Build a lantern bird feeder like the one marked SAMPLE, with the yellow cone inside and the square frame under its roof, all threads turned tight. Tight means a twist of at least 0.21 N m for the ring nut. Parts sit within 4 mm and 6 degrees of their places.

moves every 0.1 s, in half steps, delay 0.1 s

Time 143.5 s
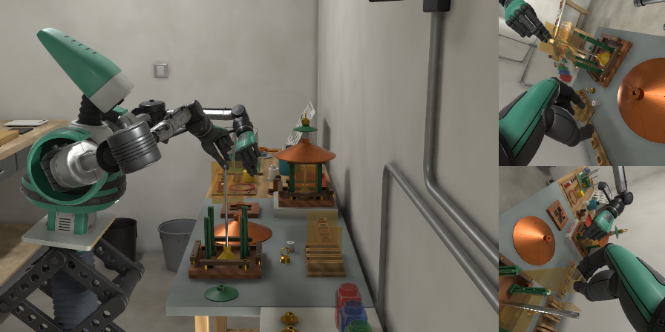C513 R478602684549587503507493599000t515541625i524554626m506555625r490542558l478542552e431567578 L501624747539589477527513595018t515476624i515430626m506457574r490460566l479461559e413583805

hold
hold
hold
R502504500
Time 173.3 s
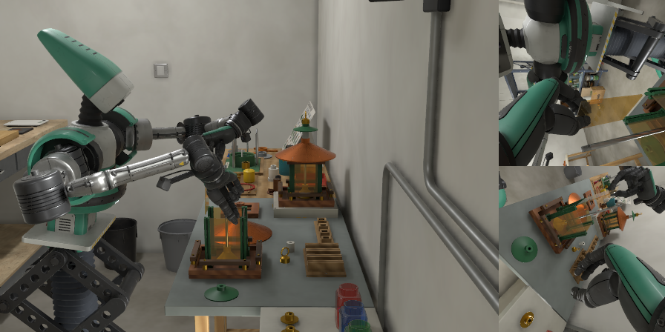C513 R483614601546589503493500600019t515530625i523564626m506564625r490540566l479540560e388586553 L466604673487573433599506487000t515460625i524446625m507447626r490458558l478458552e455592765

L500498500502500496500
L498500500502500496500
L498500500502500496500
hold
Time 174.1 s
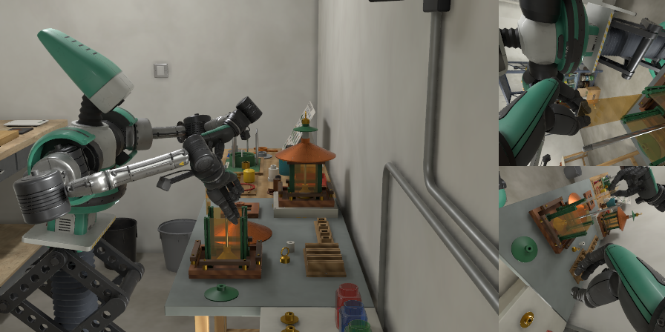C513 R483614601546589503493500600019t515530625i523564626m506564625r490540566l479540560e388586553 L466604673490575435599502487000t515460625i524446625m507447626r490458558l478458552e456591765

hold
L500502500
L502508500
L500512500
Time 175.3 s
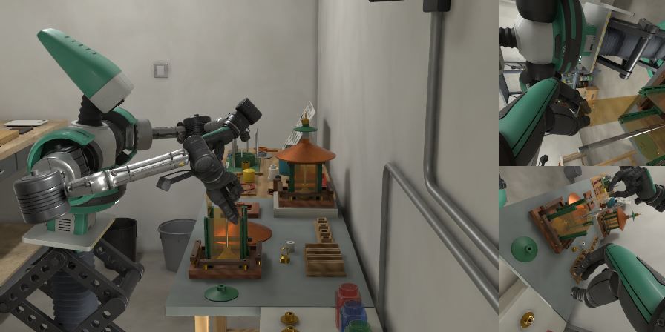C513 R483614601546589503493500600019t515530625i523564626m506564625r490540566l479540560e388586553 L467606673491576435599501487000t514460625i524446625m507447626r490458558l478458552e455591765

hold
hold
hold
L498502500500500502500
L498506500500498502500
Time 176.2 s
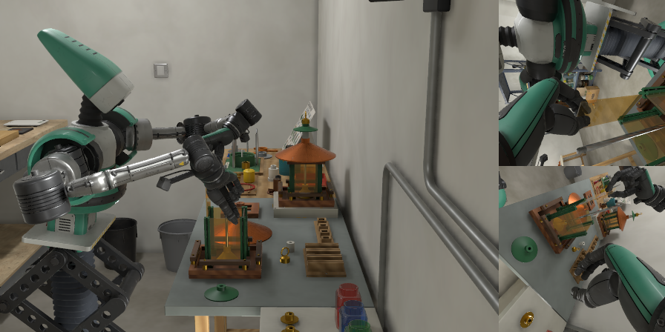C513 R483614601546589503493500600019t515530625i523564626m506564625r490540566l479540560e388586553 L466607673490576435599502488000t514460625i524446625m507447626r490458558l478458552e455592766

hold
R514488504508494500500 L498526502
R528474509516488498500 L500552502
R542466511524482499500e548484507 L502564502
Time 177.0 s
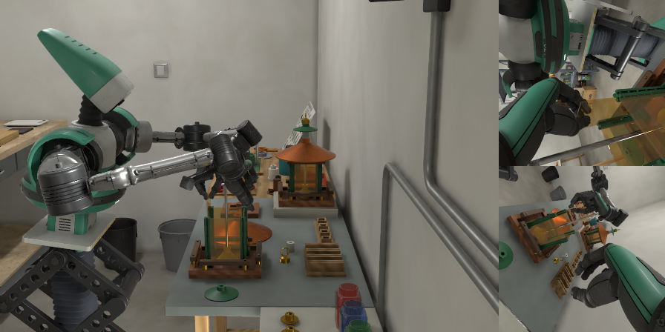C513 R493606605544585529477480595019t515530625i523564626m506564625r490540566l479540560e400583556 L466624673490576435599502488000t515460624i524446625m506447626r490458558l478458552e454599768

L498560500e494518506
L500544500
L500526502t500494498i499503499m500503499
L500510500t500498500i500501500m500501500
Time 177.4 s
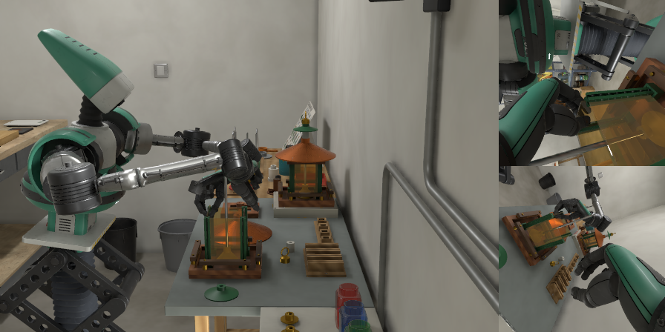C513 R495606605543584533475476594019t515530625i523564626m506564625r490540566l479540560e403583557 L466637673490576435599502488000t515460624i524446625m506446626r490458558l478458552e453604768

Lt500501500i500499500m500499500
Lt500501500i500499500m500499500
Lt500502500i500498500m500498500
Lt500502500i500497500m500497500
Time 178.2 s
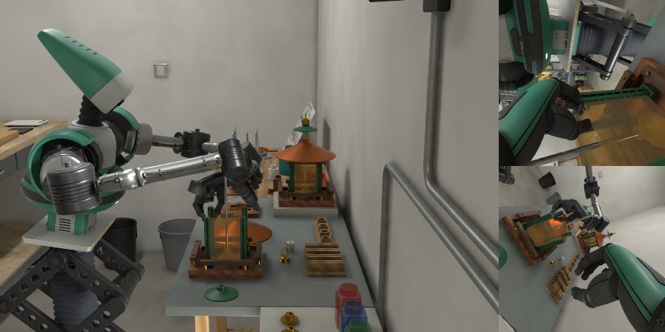C513 R495606605543584533475476594019t515530625i523564626m506564625r490540566l479540560e403583557 L466638673490576435599502488015t514468625i524438625m506438626r490458559l479460554e452604768

Lt501502500r500502504l500500502
Lr500500502
L500496502r500500502l500500502
L500472502r500500502
L498448504500498498500r500499502l500500502
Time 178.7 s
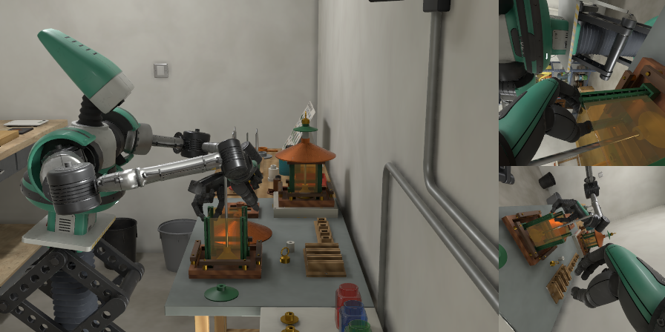C513 R495606605543584533475476594019t515530625i523564626m506564625r490540566l479540560e403583557 L466638674490576435599502488019t515470625i524436625m506436625r490461564l478460557e452604768

L492448518504488498500
L487460536508476500500e477474549
L485476550510470500500e465476563
L485488556510468500500l501501501e456482567
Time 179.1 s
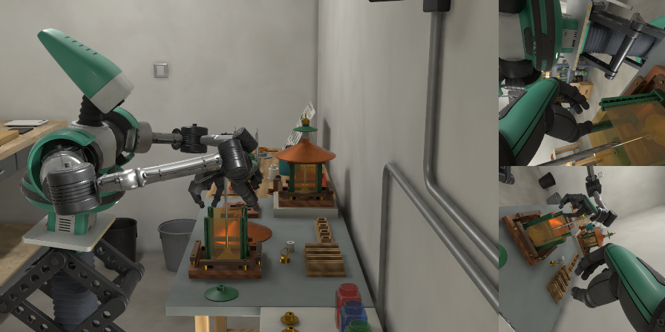C513 R495607605543584533475476594019t515530625i523564626m506564625r490540566l479540560e403583557 L465628677497578437600501497019t515470625i524436625m506436625r490460566l478460559e450600774

L487496556512466502500e453486563
L489496554512466502500e451484559
L489494554512466502500
L489496554514468504500
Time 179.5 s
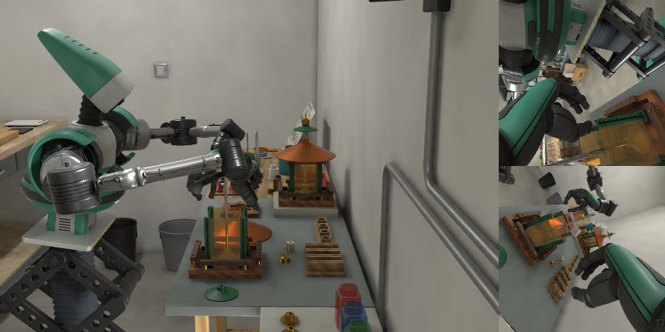C513 R495606605543584533475476594019t515530625i523564626m506564625r490540566l479540560e403583557 L463626690512583445597501523019t515470625i524436625m506436625r490460566l479461559e440596788

L491494554512468504500
L493496556512466506500
L495496556512466506500
L497496554512466506500
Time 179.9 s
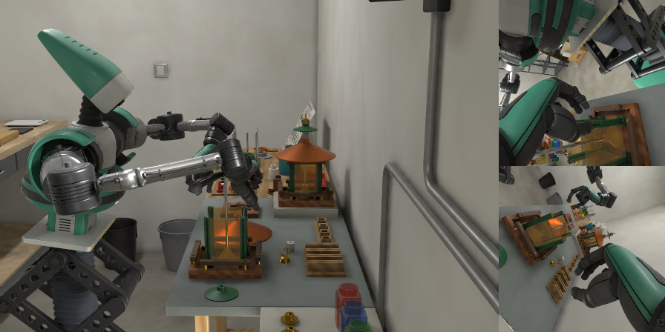C513 R495606605543584533475476594019t515530625i523564626m506564625r490540566l479540560e403583557 L461626702521588458588501547019t515470625i524436625m506436625r490460566l479461559e428593798

L499496554512468508500
L499496556512468510500
L501496556512466510500
L503496556510466510500
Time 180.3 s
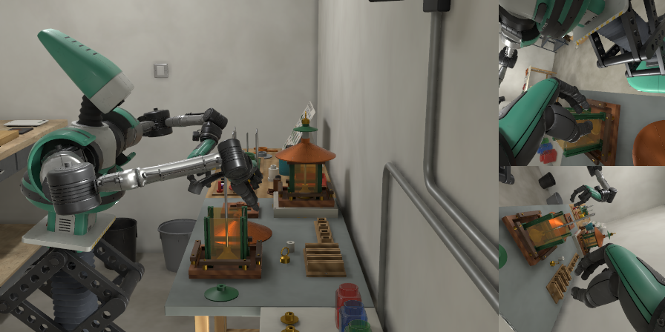C513 R495606605543584533475476594019t515530625i523564626m506564625r490540566l479540560e403583557 L461625715525593472574501568019t515470625i524436625m506436625r490460566l479461559e416590804

L505496556510468510500
L505496558510468512500
L507496558508468512500
L511496558508468514500i500499500m500499500
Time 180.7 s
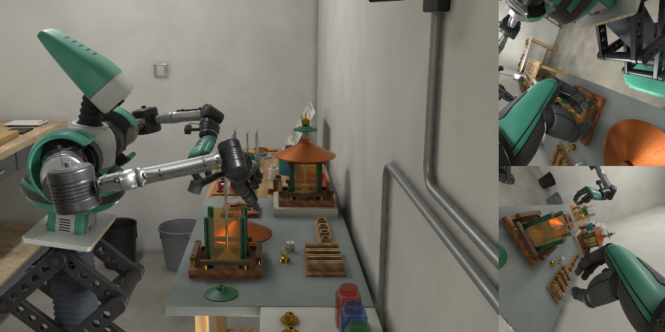C513 R495606605543584533475476594019t515530625i523564626m506564625r490540566l479540560e403583557 L461624728522596485554501584019t515470625i524436625m506436625r490460566l479461559e405589808

L513496558508468514500
L515498560508466514500t500502500i500498500m500498500
L515498560506468516500i500498500
L519496560506468516500t500502500
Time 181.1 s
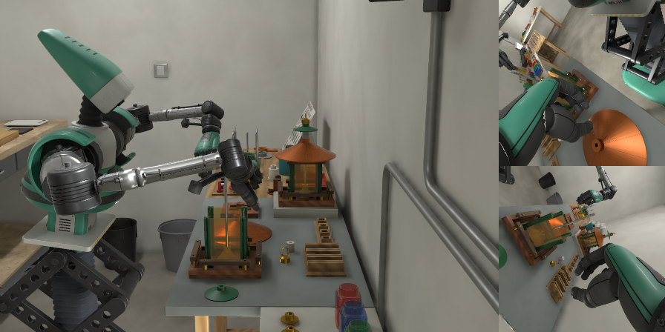C513 R495606605543584533475476594019t515530625i523564626m506564625r490540566l479540560e403583557 L464624742514599494532501595021t515471625i524435625m506435625r490460566l479461559e398587809

L521496560506468516500t500503500i500497500m500497500
L523498563504468516500i500498500m500498500
L527498565502468516500t500504500i500497500m500496500
L529498565502470518500t500502500i500499500m500498500
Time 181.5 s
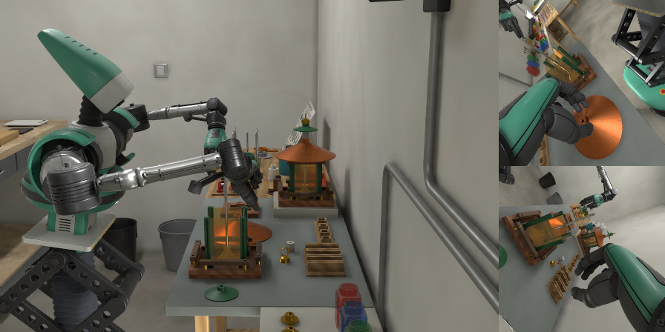C513 R495606605543584533475476594019t515530625i523564626m506564625r490540566l479540560e403583557 L468623755502600499507501600027t515474625i524432625m506432625r490460566l479461559e396587809

L531498565500470518500t500504500i500496500m500496500
L535500565500470518500t500501500i500498500m500499500
L539500565498470518500t500504500i500495500m500496500
L541500567498470520500t500502500i500499500m500499500
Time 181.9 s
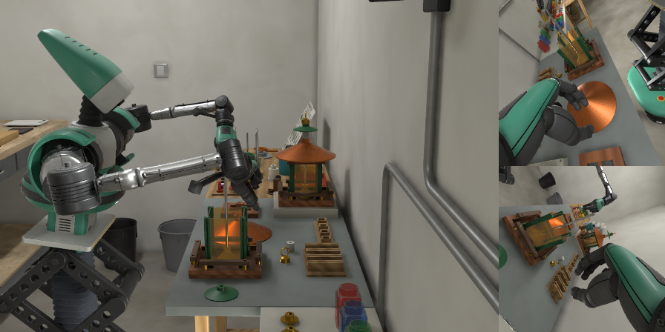C513 R495606605543584533475476594019t515530625i523564626m506564625r490540566l479540560e403583557 L474623770489599498484500599034t515477625i524429625m506429625r490460566l479461559e398587809

L544500569496470520500t500505500i500495500m500495500
L548502567494470520500t500502500i500499500m500499500e548506489
L549516565494472518500t500506500i500494500m500494500e554506485
L547536561494476516500i500496500e554510481
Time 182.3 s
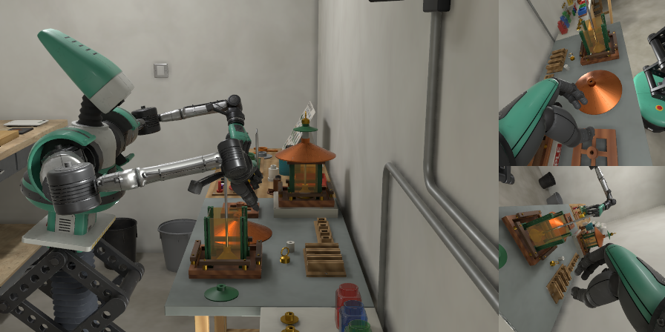C513 R495606605543584533475476594019t515530625i523564626m506564625r490540566l479540560e403583557 L483624785475596489462500592041t515481625i524425626m506425625r490460566l479461559e407589807

L535568543496484512500e540516483
L521590524498490506500e530518491
L512602512e518524492
L508600506500498500500e514524490
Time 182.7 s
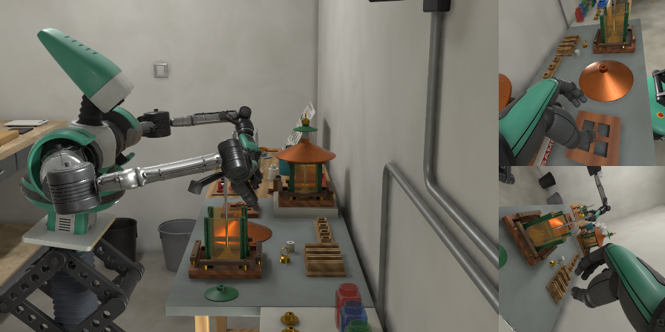C513 R495607605543584533475476594019t515530625i523564626m506564625r490540566l479540560e403583557 L490637794467593481449500586050t515485625i524421625m506421625r490460566l479461559e417592804

L504586502
L500564502
L500534500
L500510500
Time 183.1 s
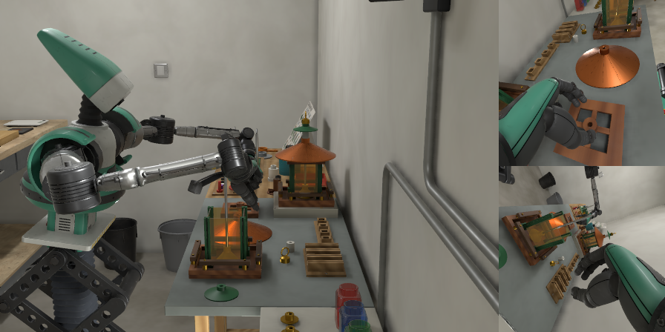C513 R495606605543584533475476594019t515530625i523564626m506564625r490540566l479540560e403582557 L491656795467592481449500586050t515486625i524421625m506421625r490460566l479461559e420597802

hold
hold
L498518500500498500500
L498538502
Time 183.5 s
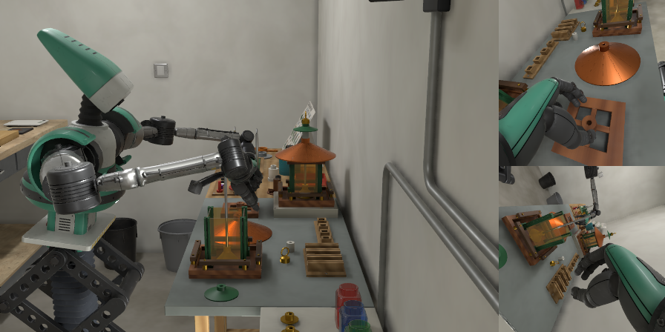C513 R495606605543584533475476594019t515530625i523564626m506564625r490540566l479540560e403582557 L491657795468593481449500586050t515486625i524421625m506421625r490460566l479461559e420598802

L498544500
L498538500
L500522500
L500506500
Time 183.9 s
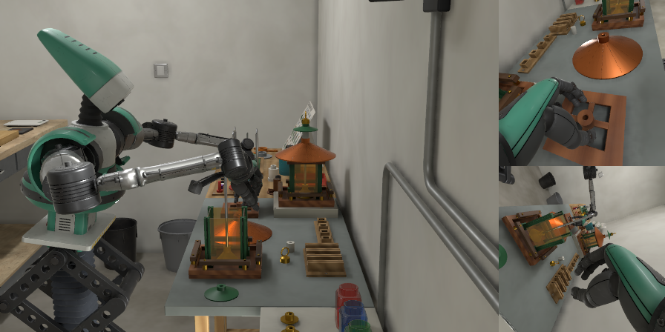C513 R495606605543584533475476594019t515530625i523564626m506564625r490540566l479540560e403582557 L490666795467593481448500585050t515486625i524421625m506421625r490460566l479461559e421600801

hold
Lt500495500i500503500m500503500
Lt500493500i500505500m500505500
Li500505500m500505500
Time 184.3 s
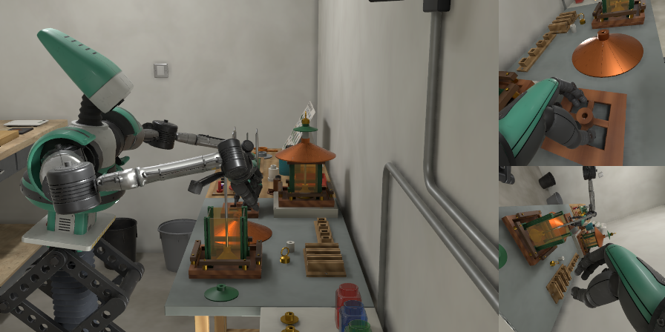C513 R495606605543584533475476594019t515530625i523564626m506564625r490540566l479540560e403582557 L490666795468593481448500585046t515483625i524422626m506422625r490460566l479461559e421601801

Lt500495500i500506500m500505500
Lt500495500i500506500m500505500
Lt500495500i500506500m500505500
Lt500495500i500506500m500505500
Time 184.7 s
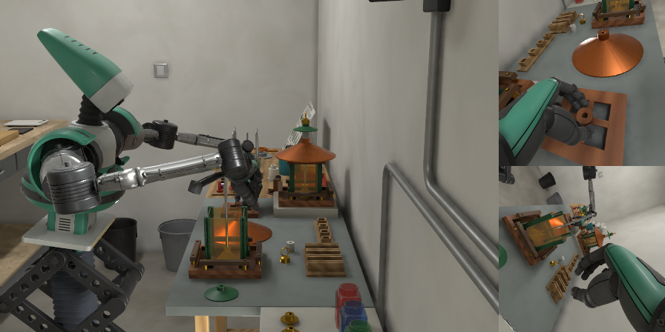C513 R495606605543584533475476594019t515530625i523564626m506564625r490540566l479540560e403582557 L490666795468593481448500585032t515476625i524430626m506429625r490460566l479461559e421601801

Lt500494500i500506500m500505500
Lt500494500i500506500m500505500
Lt500499500i500501500m500505500
Lt500496498i499503499m500501499
Lt501491497i499505498m500502498r500500499l500500499
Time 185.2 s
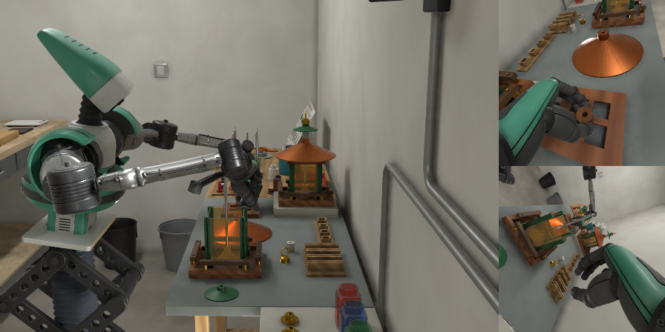C513 R495606605543584533475476594019t515530625i523564626m506564625r490540566l479540560e403582557 L490666795468593481448500585024t515473625i524435626m506434626r490460566l479461559e421601801

Lt501486496i499506498m500503498r500500497l500500497
Ll501500497
L500494500t502488497i499507498m500504499r500500497
L500472498r500500497l501499498
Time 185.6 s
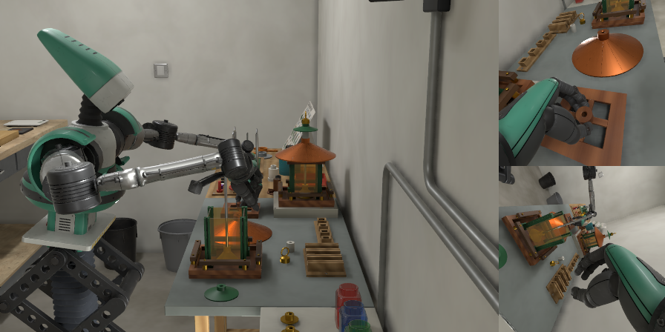C513 R495606605543584533475476594019t515530625i523564626m506564625r490540566l479540560e403582557 L490667795468593481448500585022t514472624i524435626m506434625r490460563l479461557e421601801

L498448496l500500498
L498430492r500500497l500500498
L496424484r500500497l500500498
L497424472
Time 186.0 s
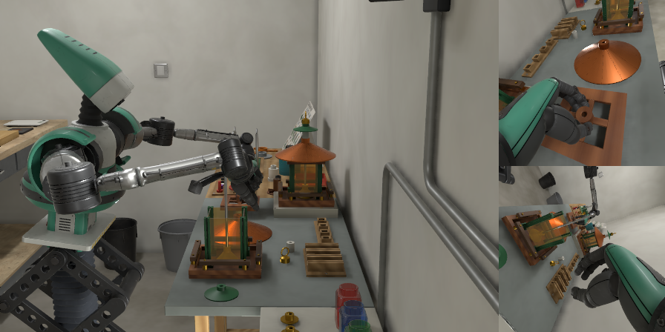C513 R495606605543584533475476594019t515530625i523564626m506564625r490540566l479540560e403582557 L490657794468593481448500585022t515472624i524435625m507434625r490460560l479461555e419598803

L495428462500500502500r500499498l500499498
L495434454
L493442444
L494446430500500500500r499499499l500499499
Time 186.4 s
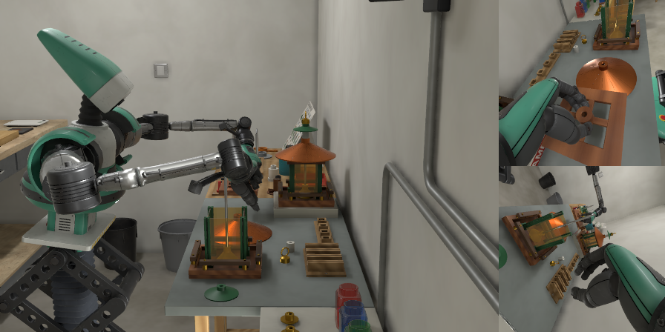C513 R495606605543584533475476594019t515530625i523564626m506564625r490540566l479540560e403582557 L490641786467593481448499585022t515472624i524435625m507434625r491459558l479460552e414593805

L492446418
L490446412
L490448408r500499499l500499499e498486502
L492448408
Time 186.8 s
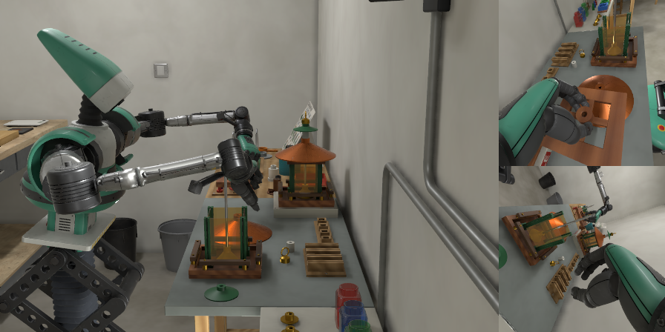C513 R495606605543584533475476594019t515530625i523564626m506564625r490540566l479540560e403582557 L488630769467593481448499585022t515472624i524435625m507434625r490459557l478459551e411591806

L492448408
L490448408
L490446408
L490448408
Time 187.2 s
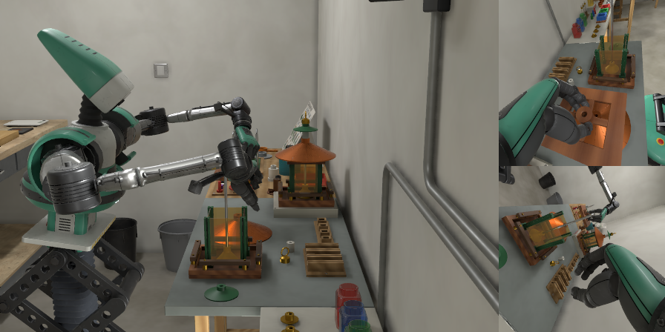C513 R495606605543584533475476594019t515530625i523564626m506564625r490540566l479540560e403583557 L487618749467593481448499585022t515472624i524435625m507434625r490458556l478458551e414589805

L490448408
L490448408e538486481
L492448408
L492446408
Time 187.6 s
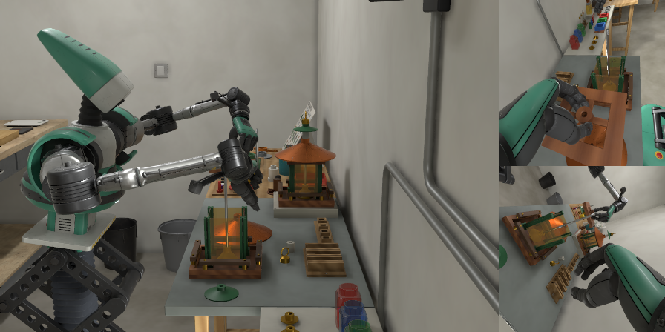C513 R495606605543584533475476594019t515530625i523564626m506564625r490540566l479540560e403583557 L485607728467592481448499585022t515472624i524435625m507434625r490458556l478458551e422587801

L490448408
L490448408
L490448408e551470455
L490446408
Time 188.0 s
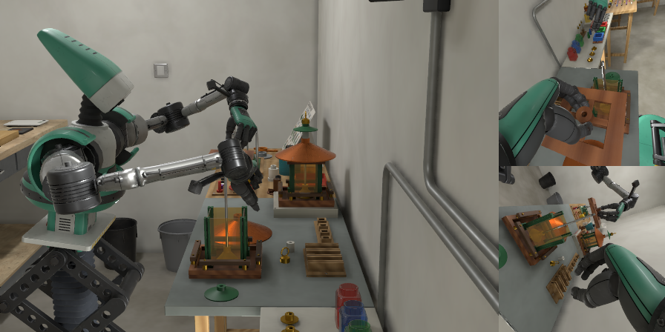C513 R495606605543584533475476594019t515530625i523564626m506564625r490540566l479540560e403582557 L483596708467592481448499586022t515472624i524435625m507434625r490458556l478458551e434584794

L490446408
L490448406
L492454408
L492484412e531474447
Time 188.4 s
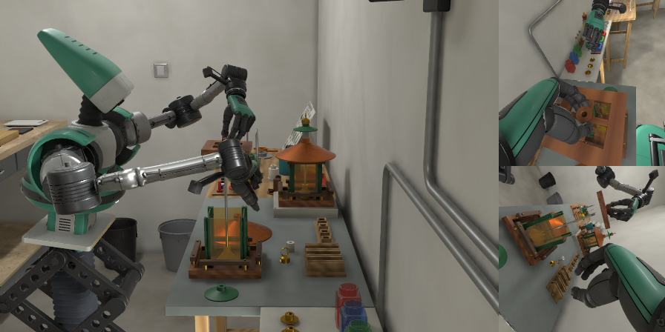C513 R495606605543584533475476594019t515530625i523564626m506564625r490540566l479540560e403583557 L481584687467592481448499586022t515472624i524435625m507434625r490458556l478458551e445577781

L492518422
L495544454
L498554484
L500536500
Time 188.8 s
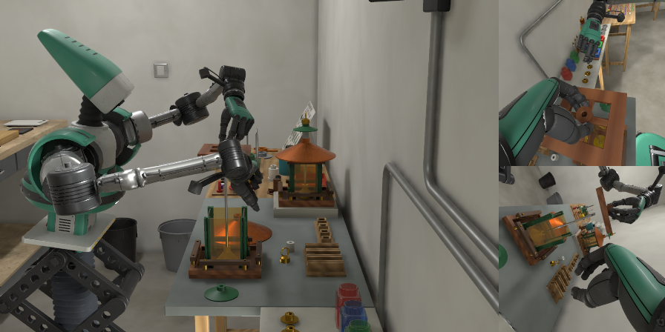C513 R495607605543584533475476594019t515530625i523564626m506564625r490540566l479540560e403583557 L480586671467593481448499586022t515472624i524435625m507434625r490458556l478458551e451574772

hold
hold
hold
L498502502500498498500
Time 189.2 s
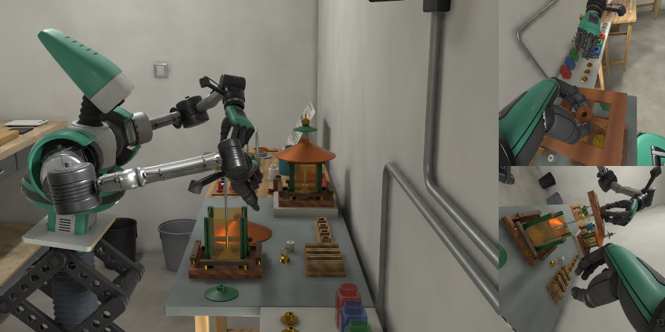C513 R495606605543584533475476594019t515530625i523564626m506564625r490540566l479540560e403583557 L480591671467592481448499585022t515472624i524435625m507434625r490458556l478458551e450576773

L498504504500496496500
L498506504
L498506504500498498500
L498510502500498498500t503489498m499505498r500499500
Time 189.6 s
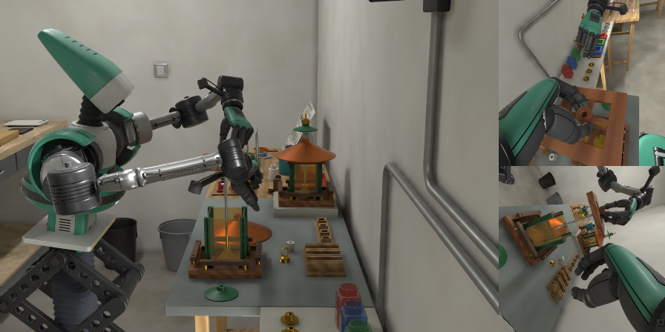C513 R495606605543584533475476594019t515530625i523564626m506564625r490540566l479540560e403583557 L480592671469593480447500585022t515472624i524435625m507434625r490458556l478458551e450577774

L498512500
L500512500
L500512500
L498512500
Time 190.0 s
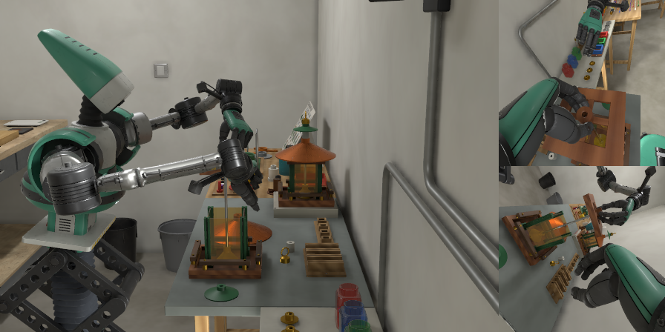C513 R495606605543584533475476594019t515530625i523564626m506564625r490540566l479540560e403583557 L479594672470593480446501584022t516472625i524435625m506435624r490457556l478458551e449578775

L498512500t500489497m500503499
L500508500
hold
hold
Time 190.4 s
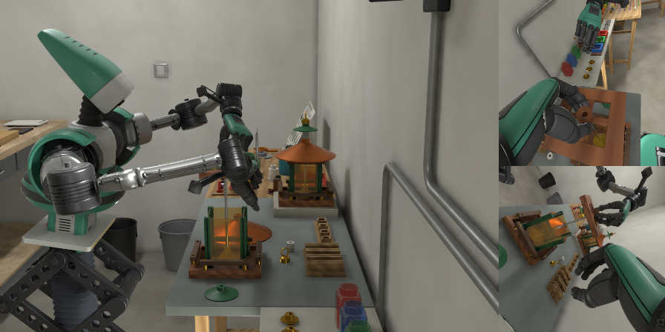C513 R495606605543584533475476594019t515530625i523564626m506564625r490540566l479540560e403583557 L479597672470593480446501584022t515472625i524435625m506435625r490457556l478458551e449579776

hold
R498496502502504506500 L498524500500502500500
R498492504502508516500 L498550500e496516510
R498488506501510524500 L500564500500502500500e496520510
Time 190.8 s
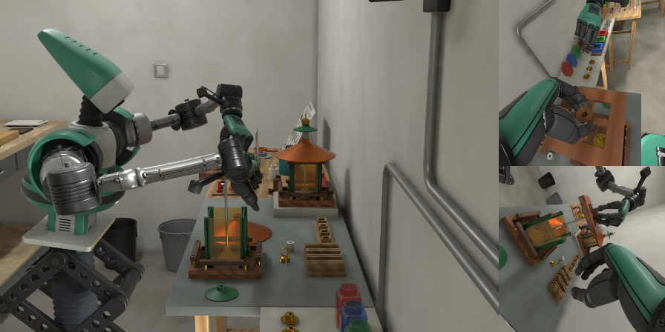C513 R495606605542585533477475594019t515530625i523564626m506564625r490540566l479540560e403583557 L479599671470593480446501584022t515472625i524435625m506435625r490457556l478458551e449580776

R498486506501512528500 L500566500
R498488506501514530500 L500570500
R498486506503514530500 L500568500
R498486506505514530500 L500566502
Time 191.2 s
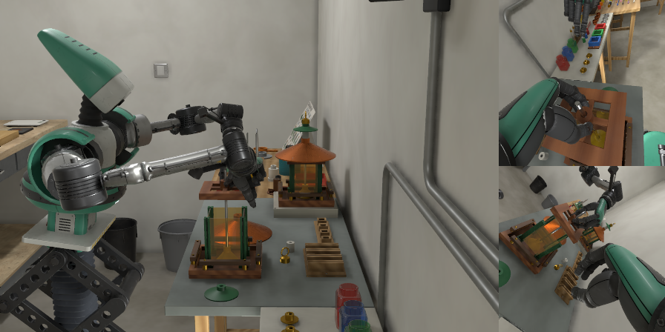C513 R494604606527591531490471595019t515530625i523564626m506564625r490540566l479540560e406581558 L479614671470593481447501585022t515472625i524435625m506435625r490457556l478458551e448585778

R498486506505514530500 L498560502
R498488506505514530500 L498544500
R498490506505514528500 L500528500t501492498i499505499m500502499e500502500
R498502504506510522500e506494504 L500512500t500497500i500502500m500501500e500496500
